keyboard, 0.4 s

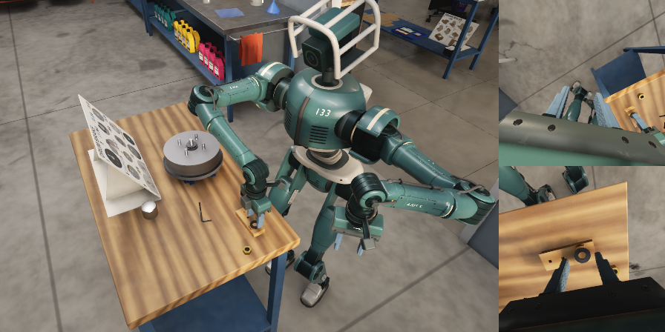R 25 887 737, 1 100 0, 51 0 -86, 48. L 258 740 521, 0 100 1, -97 0 26, 46. Base. Camera 947, 0 67 75, 100 -1 0

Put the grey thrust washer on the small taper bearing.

R> a1 f19
